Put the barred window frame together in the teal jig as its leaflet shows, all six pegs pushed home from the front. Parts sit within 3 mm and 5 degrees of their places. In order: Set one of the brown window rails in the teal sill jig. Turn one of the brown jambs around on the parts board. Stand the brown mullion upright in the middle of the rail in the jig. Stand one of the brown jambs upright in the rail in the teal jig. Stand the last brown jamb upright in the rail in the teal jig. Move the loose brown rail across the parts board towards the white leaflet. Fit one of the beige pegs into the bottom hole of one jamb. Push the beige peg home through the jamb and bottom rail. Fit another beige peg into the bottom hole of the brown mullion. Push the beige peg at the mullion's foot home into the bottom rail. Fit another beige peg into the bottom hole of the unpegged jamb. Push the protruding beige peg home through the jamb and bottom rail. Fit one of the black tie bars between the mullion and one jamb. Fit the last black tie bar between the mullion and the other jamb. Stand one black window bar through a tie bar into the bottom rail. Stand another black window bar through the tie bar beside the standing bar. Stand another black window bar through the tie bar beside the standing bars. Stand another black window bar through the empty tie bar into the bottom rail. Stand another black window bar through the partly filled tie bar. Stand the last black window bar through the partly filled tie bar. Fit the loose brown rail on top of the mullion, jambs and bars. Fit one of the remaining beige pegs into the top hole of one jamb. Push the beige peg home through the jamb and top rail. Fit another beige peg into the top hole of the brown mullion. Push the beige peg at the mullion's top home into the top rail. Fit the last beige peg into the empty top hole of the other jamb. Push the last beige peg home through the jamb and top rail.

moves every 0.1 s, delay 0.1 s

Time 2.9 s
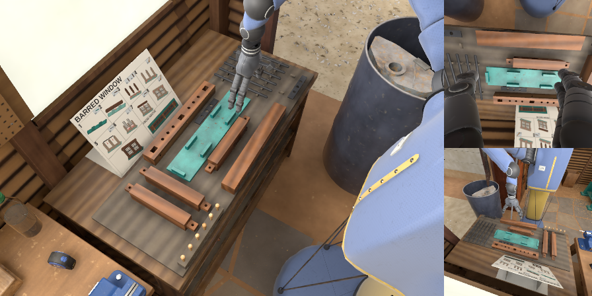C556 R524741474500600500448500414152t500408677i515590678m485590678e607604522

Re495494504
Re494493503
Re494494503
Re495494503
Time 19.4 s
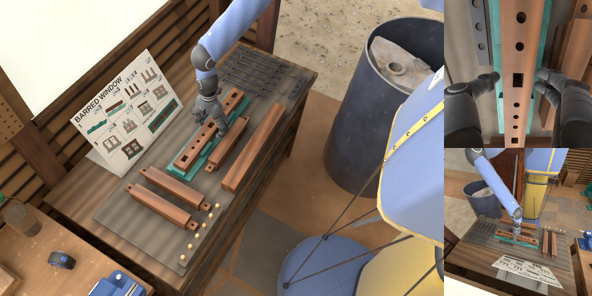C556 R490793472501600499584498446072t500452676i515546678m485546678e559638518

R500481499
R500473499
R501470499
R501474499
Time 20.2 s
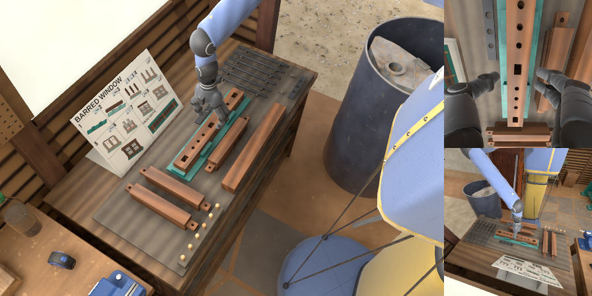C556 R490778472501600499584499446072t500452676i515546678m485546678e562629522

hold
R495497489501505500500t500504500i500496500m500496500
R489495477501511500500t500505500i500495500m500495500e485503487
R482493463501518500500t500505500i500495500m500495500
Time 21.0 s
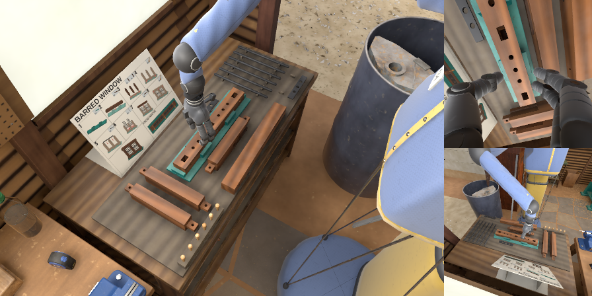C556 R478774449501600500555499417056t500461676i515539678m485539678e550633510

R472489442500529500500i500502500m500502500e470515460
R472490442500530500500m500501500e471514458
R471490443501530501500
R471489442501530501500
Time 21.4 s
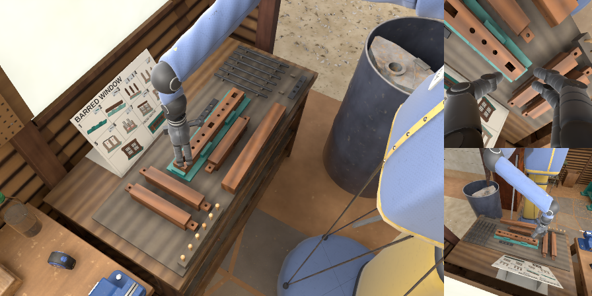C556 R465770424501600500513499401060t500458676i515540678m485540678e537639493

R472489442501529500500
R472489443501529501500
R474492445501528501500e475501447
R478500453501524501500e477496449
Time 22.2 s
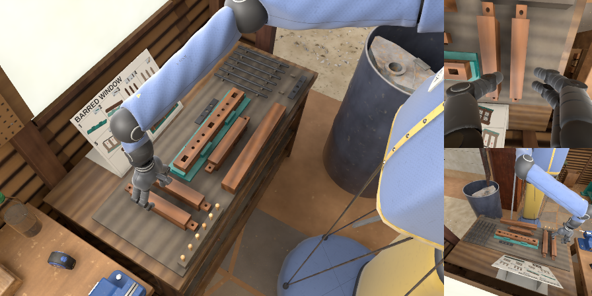C556 R446771386501600501447501415060t500458676i515540678m485540678e519645454

hold
hold
hold
hold
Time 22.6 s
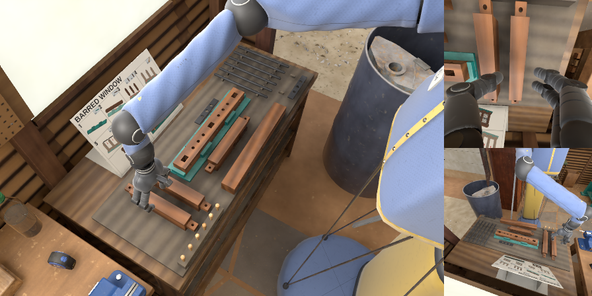C556 R445773387500600501448501415060t500458676i515540678m485540678e519647454

hold
hold
R501500500
hold
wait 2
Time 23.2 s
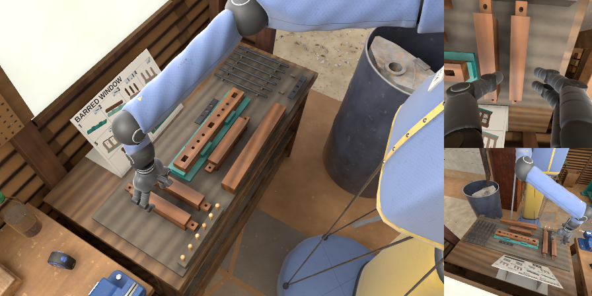C556 R446773387500600500448501415060t500458676i515540678m485540678e519647454

R500507499
R500517500
R501525501
R501527501
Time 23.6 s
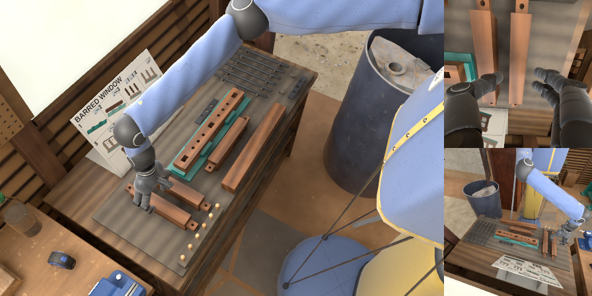C556 R445778387501600501448501415060t500458676i515540678m485540678e520649453

R502527500
R501524500
R500519499
R501514498
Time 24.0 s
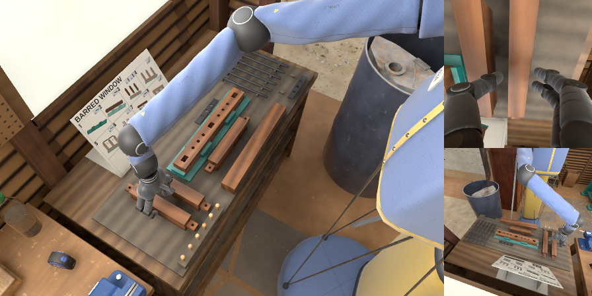C556 R446790388501600501448501415060t500458676i515540678m485540678e521657449

R501506499
hold
hold
Rt500505500i500495500m500495500
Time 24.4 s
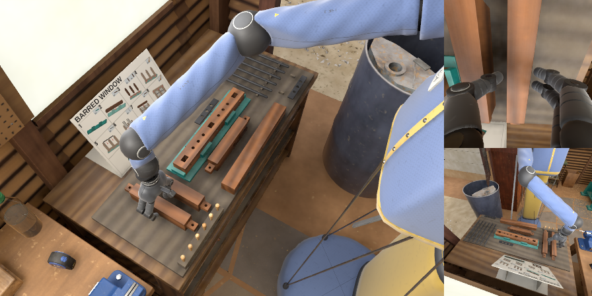C556 R446793388500600501448501415060t500458676i515540678m485540678e521659448

hold
Ri500495500m500495500
Rt500504500i500495500m500495500
Rt500504500i500495500m500495500
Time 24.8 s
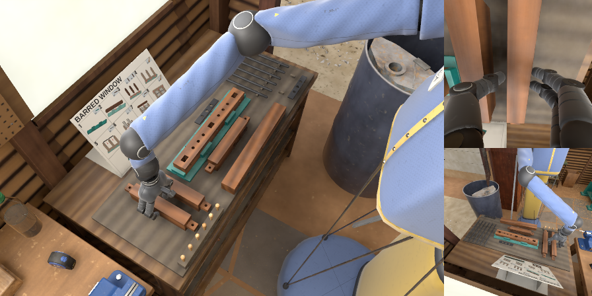C556 R446793388500600501448501415050t500463676i515535678m485535678e521659448

Rt500504500i500495500m500495500
Rt500504500i500495500m500495500
Rt500504500i500501500m500501500
Rt500504499i500497499m500497499
Rt500513496i500489497m500489497
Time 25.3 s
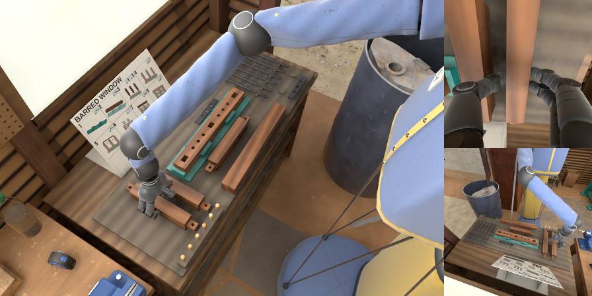C556 R446793388500600501448501415042t500468677i515532678m485532678e521659448

Rt500521493i500482495m500481495
Rt500524491i500480494m500480494
R501493499t500525491i500480494m500480494
R500484499e497490501
R499473498500495500500e493482501
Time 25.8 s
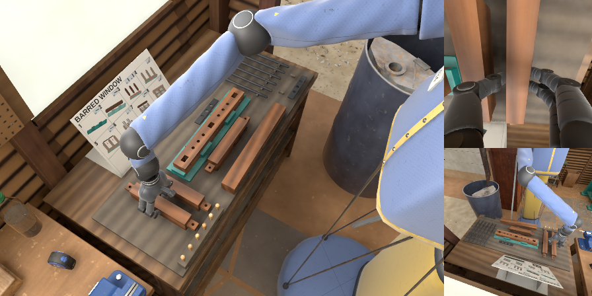C556 R446792388500600501448501415038t500469676i515529678m485529678e521659448

R499463496501487499500
R499467494502480498500
R497477493502474498500
R497487493501471498500
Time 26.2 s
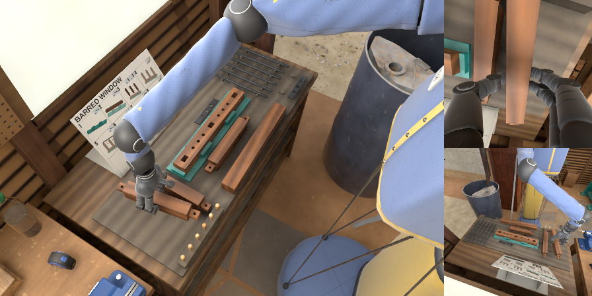C556 R445779386501600502468503405038t500469676i515529678m485529678e518649449

R497491494501471498500
R497492494501471498500e492485482
R497493494501471499500e493485484
R498494495500471499500e494487486
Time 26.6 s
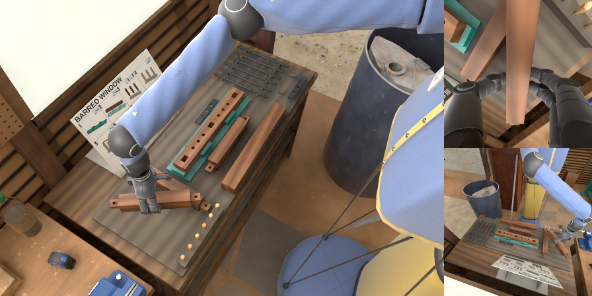C556 R443776384502600504513504401038t500469676i515529678m485529678e515642443

R499495496500471498500e496489487
R499496497500472498500e497490488
R499497497499471499500e496489490
R499498498499471499500
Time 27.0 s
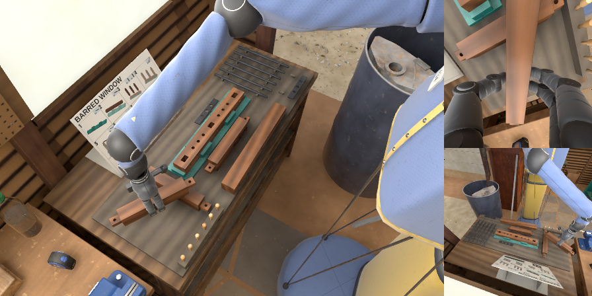C556 R442775382502600505554503416038t500469676i515529678m485529678e513636439

R499498499499471499500
R499498499499471499500
R500500498499471499500e501502497
R499500498498471500500
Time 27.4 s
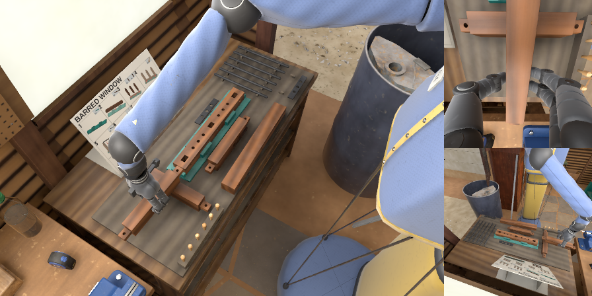C556 R441776382502600504585501448038t500469676i515529678m485529678e512631436

R499500500498471500500e499505499
R499499499499471500500e500505498
R500500499499471500500
R500500498499471500500e500504498
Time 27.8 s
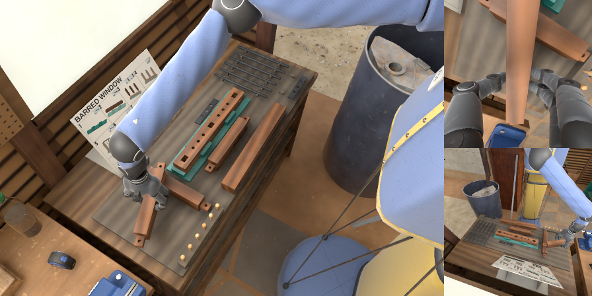C556 R441777382501600503599499490038t500469676i515529678m485529678e512632437

R500499498499471500500
R500499499499471500500e500506499
R499498499499471500500
R500500499499471500500e500507498
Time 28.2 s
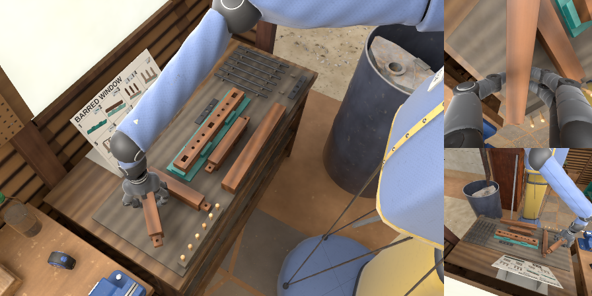C556 R440777381500600501594499534038t500469676i515529678m485529678e512632437

R499499498499471500500e500507497
R500499498499472500500
R500500498499472500500e500507497
R500508498500476500500
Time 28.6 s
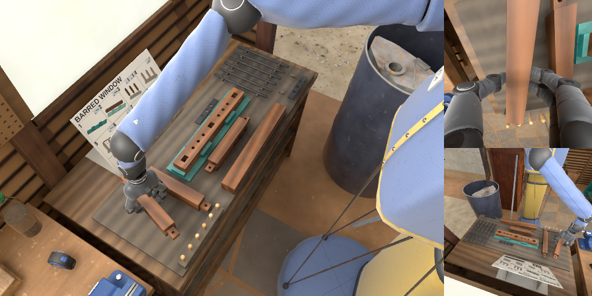C556 R439778381500600500571500571038t500469676i515529678m485529678e512632437

R500521498500482501500e502526490
R499525498500490501500e505531491
R501522500
R501513499
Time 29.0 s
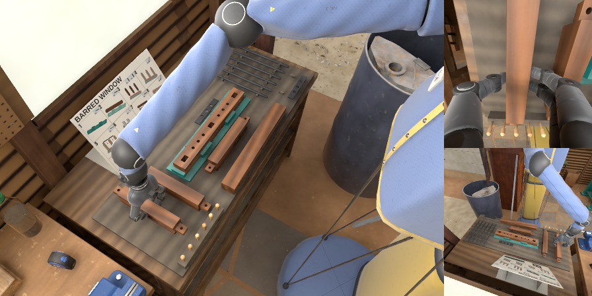C556 R439788381500600500553500585038t500469676i515529678m485529678e513641435

R501504499500500501500
hold
R501497500500500500500
hold
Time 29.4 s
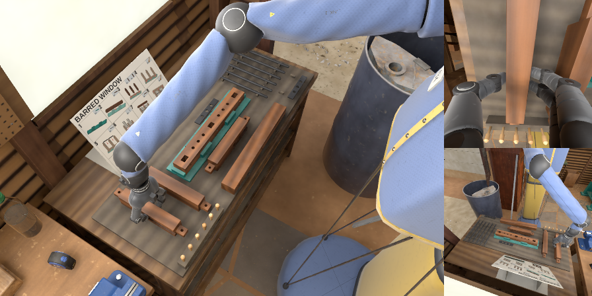C556 R439790380500600500553500585038t500469676i515529678m485529678e514644433

hold
R501499500
R501500500
R501502500
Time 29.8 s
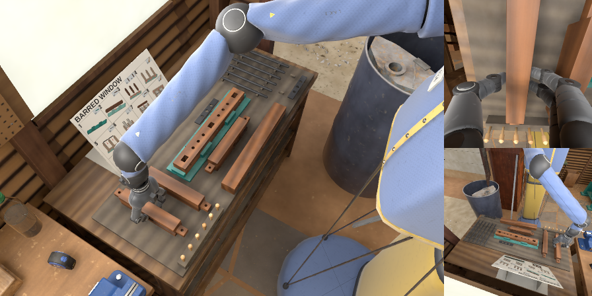C556 R439791380500600500553500585038t500469676i515529678m485529678e514644433

R501503500
R501503499
R501502499
R502502499
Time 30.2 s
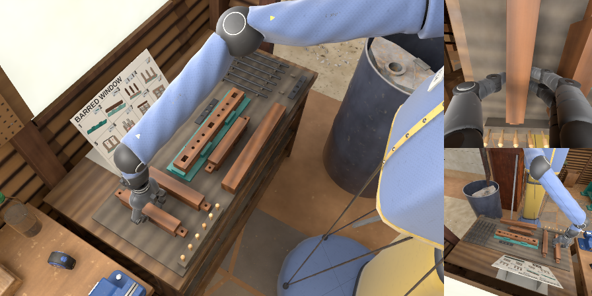C556 R439793380500600500553500585038t500469676i515529678m485529678e514646432

R501497499
R501497500
hold
hold
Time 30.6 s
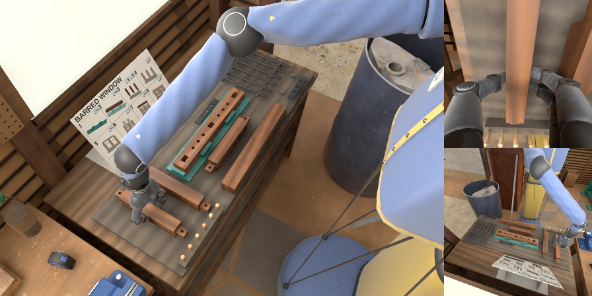C556 R439793381500600500553500585038t500469676i515529678m485529678e514646432

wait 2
R501499499t500521493i500483495m500483495
Rt500509497i500493498m500493498
Rt500499500i500501500m500501500
Rt500498500i500502500m500502500
Rt500497500i500503500m500503500
Rt500497500i500504500m500504500
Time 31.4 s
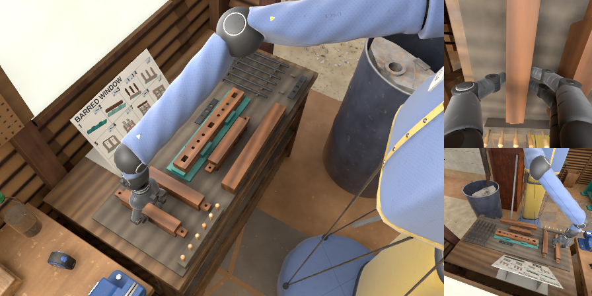C556 R439793381500600500553500585043t500466676i515532678m485532678e514646432

Rt500491500i500508500m500508500
Rt500493500i500507500m500507500
Rm500505500
hold
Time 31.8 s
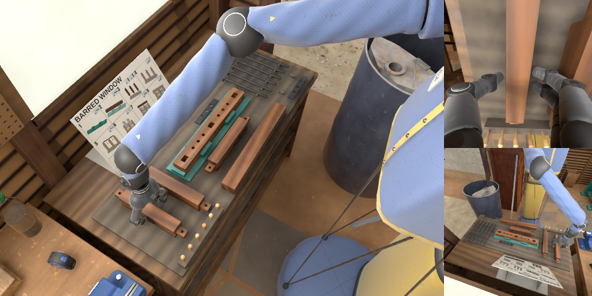C556 R439793381500600500553500585058t500459676i515539678m485539678e514646432

R501498500i500501500
R501490500
R502479500
R504466503500501500500
R507457507499504500500
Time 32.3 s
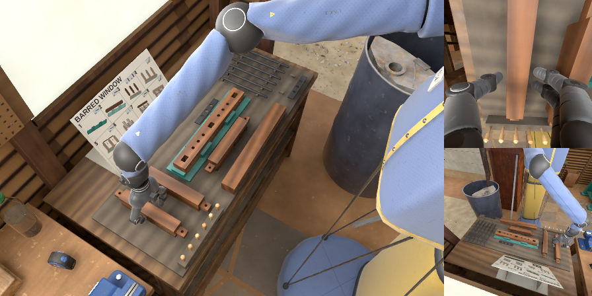C556 R439789381500600500553500585059t500458676i515540678m485540678e514643434

R517464518497511501500e504472543
R529479532496518501500e514484561
R537489540495522501500
R539494542494523501500
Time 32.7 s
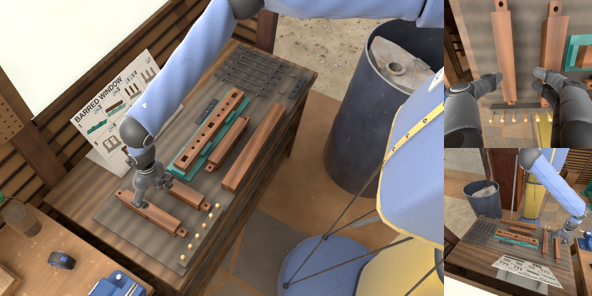C556 R446775388497600497565504576059t500458676i515540678m485540678e516631454

R539496542494524500500
R539496543494525499500
R540495543494525499500
R540495542493524499500e546506562
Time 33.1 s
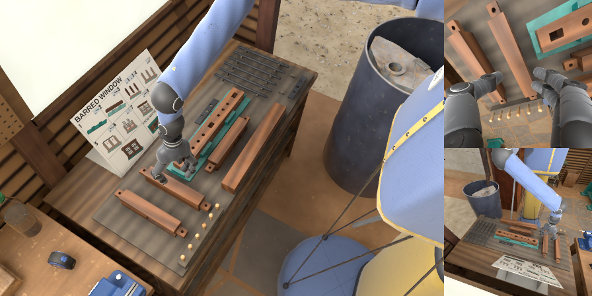C556 R463773407493599490588510547059t500458676i515540678m485540678e531634486

R540495542493524499500e550506559
R541495544493525498500e556509557
R541495545492525498500e561510554
R541496545492525497500e564507551
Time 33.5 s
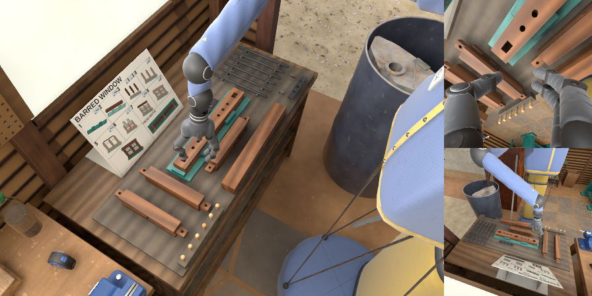C556 R480771427489598483599513510059t500458676i515540678m485540678e553636513

R541496544491525497500e566505546
R541495544491525496500
R539496542491524496500
R532505533493520497500
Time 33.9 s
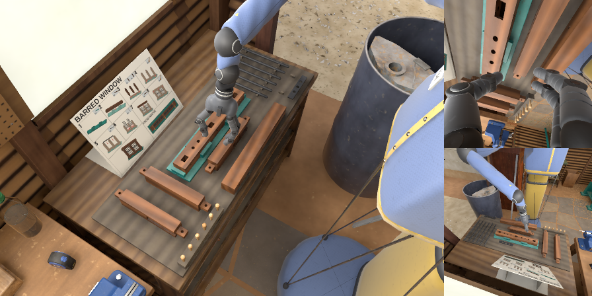C556 R498769447485596475595507470059t500458676i515540678m485540678e582638534

R522512522494515497500
R511517508497508498500
R501515499499503499500e501509498
R499508496e497503498
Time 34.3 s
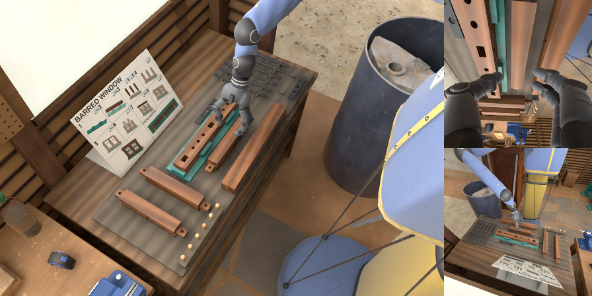C556 R508773458482594471586500448059t500458676i515540678m485540678e599642541

hold
R501499499
hold
hold
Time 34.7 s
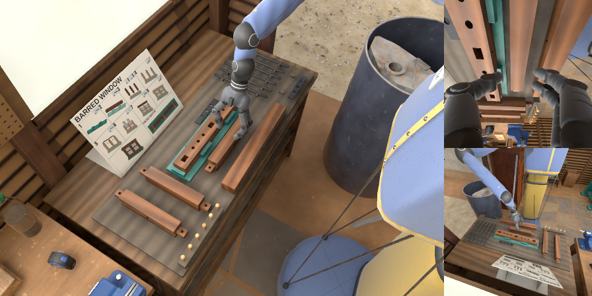C556 R508776457483594471585499448059t500458676i515540678m485540678e599643540

hold
hold
hold
R500498498
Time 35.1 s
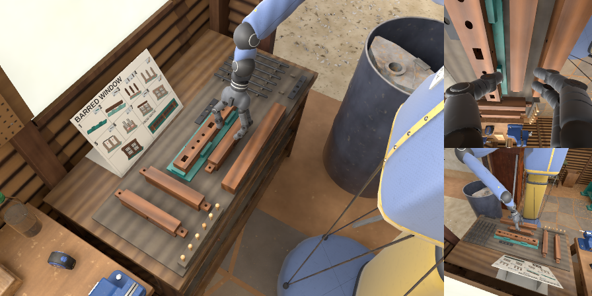C556 R508776457483594471585500448059t500458676i515540678m485540678e598643540

hold
R500498498
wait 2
R500499498
R497499493
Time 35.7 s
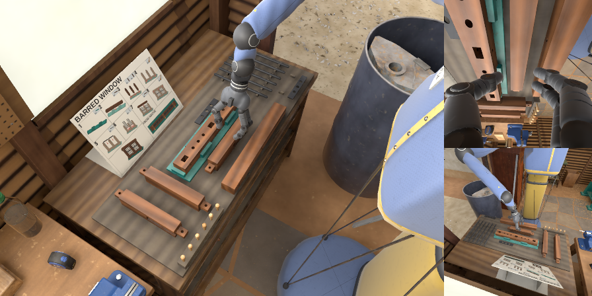C556 R508776457483594471585500448059t500458676i515540678m485540678e598643540

R493500487
R490501482
R489501480
R491500482
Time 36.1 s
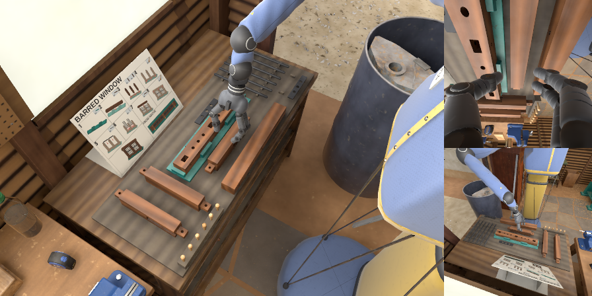C556 R505776452483594471585499448059t500458676i515540678m485540678e594645538

R494500487501500501500
R498499492
hold
hold
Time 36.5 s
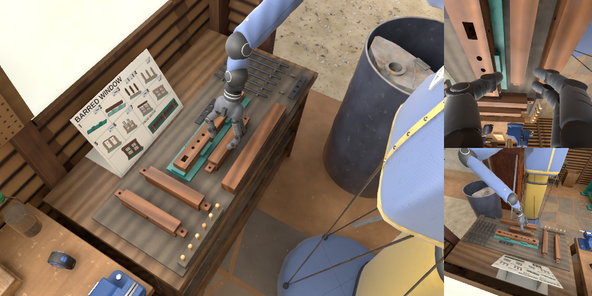C556 R502777447482594471585500448059t500458676i515540678m485540678e590647535

hold
R500499499
hold
hold
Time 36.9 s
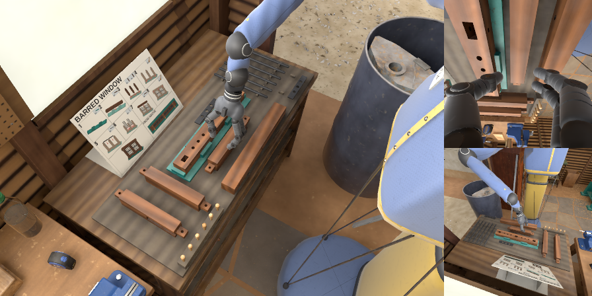C556 R502777447482594471585501448059t500458676i515540678m485540678e590647535

hold
R498506495
R496513491e491508493
R494520488e487511490
R491524487
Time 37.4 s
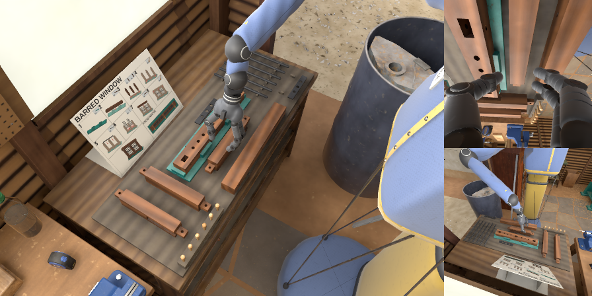C556 R501780445482594471585500448059t500458676i515540678m485540678e588648534

R494525488
R495522490
R497518493500501500500
R498512494
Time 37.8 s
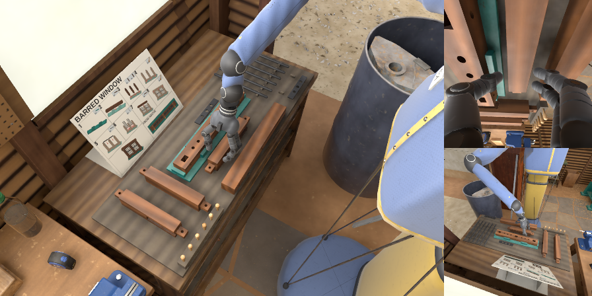C556 R498791441482594471585500448059t500458676i515540678m485540678e582655529

R500506497t500499501
hold
hold
R499499499t500497501
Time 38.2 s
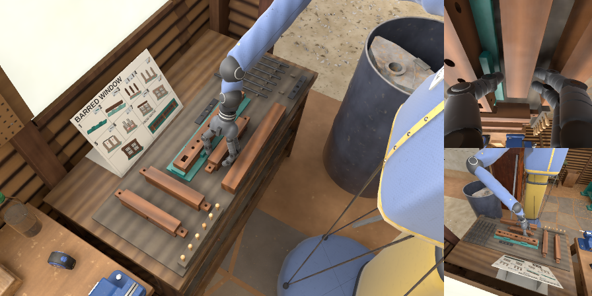C556 R497795439482594471585500447058t500460676i515540678m485540678e581658527

Rt500503500i500496500m500496500
Rt500505500i500495500m500495500
Rt500505500m500495500
Rt500505500i500495500m500495500
Rt500505500i500495500m500495500
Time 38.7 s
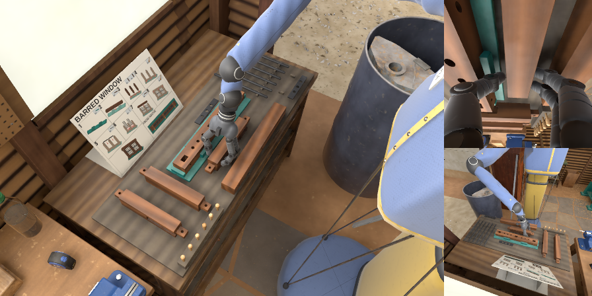C556 R497795439482594471585500447049t500464677i515536678m485536678e581658527

Rt500505500i500495500m500495500
Rt500505500i500495500m500495500
Rt500504499i500497499m500497499
Rt500514495i500490497m500490497
Rt500523492i500483495m500483495
R501497499t500524490i500481494m500481494
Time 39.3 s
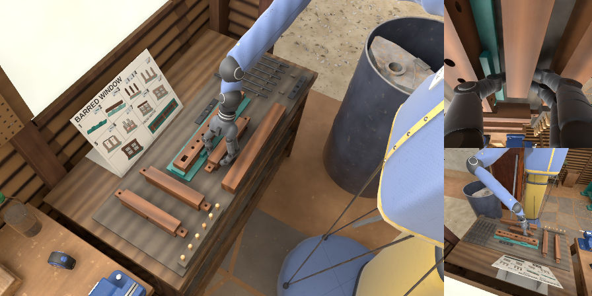C556 R497795439482594471585500447039t500470676i515531678m485531678e581658527

R501488499t500525491i500480494m500480494
R501477499502499501500
R501469500507495502500
R500467501513491504500e484473500
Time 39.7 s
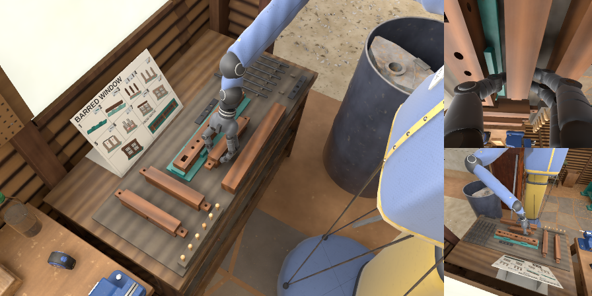C556 R497789440482594473586502449038t500471676i515531678m485531677e582656528

R499474502518487506500
R499485504521484506500
R499490507522482507500
R499489511523480508500t500524491i500475493m500483496
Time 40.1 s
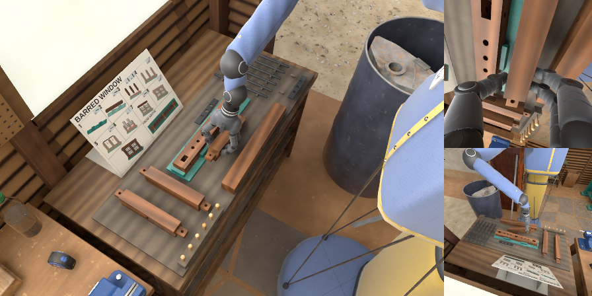C556 R497780441476597493593521469039t500471676i515536678m485529677e574646526

R499488514524479509500i500471492m500485496
R500487516524479509500i500471493e482484492
R499485519525478510500m500487497e485484493
R497485521526476510500t500529489m500481495e488485495
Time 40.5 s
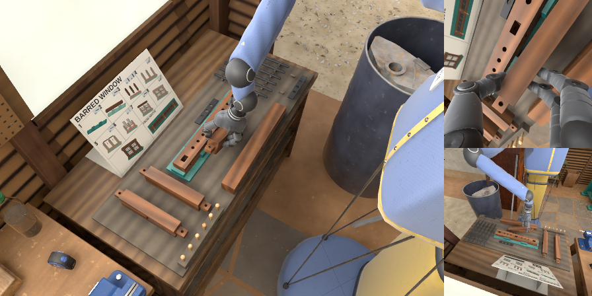C556 R498775446466593514594535500051t500467678i515548679m485532677e566640522

R495484524528474511500e489485494
R494483525530472512500e492488495
R490483525530473515500e502498502
R499484531534473515500e501497503
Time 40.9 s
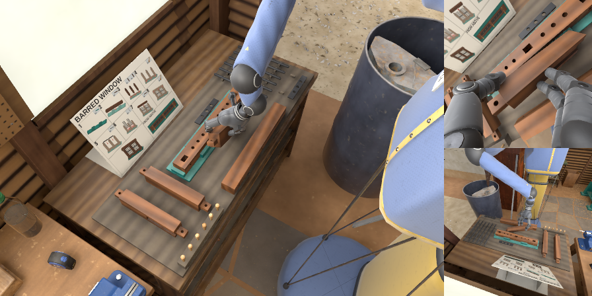C556 R496767452454584531588536532035t500479674i515539679m485534677e560637519

R509484521533474511500t500510497i500482496m500485497e492492496
R505479507528478510500t500487509i500507505m500508505e487490491
R505485501518487507500t500488510i500506506m500506506e489492492
Rt500492506i500504504m500504504e488490492
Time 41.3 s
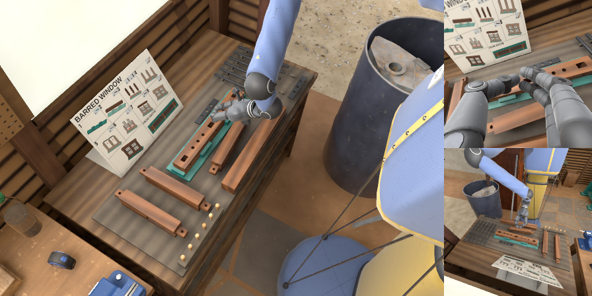C556 R497760463434561543568525569005t500488673i515515676m485516676e562639520

Rt500501502i500498501m500498501
Rt500504500i500495500m500495500
Rt500504500i500495500m500495500
R501498497501500500500t500505500i500495500m500495500
